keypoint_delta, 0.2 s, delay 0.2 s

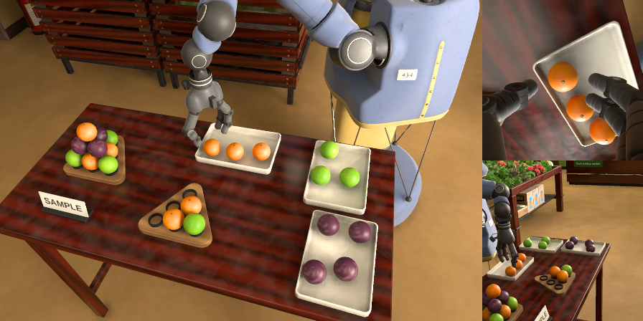R -137 739 800, 0 100 -1, 74 1 67, 68, tips 0 -46 177, 15 44 178, -15 44 178. Base. Camera 833, -4 73 68, 100 6 0

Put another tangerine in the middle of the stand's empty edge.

R500541499512499510488499489t500509500i500490500m500492500 B500500500
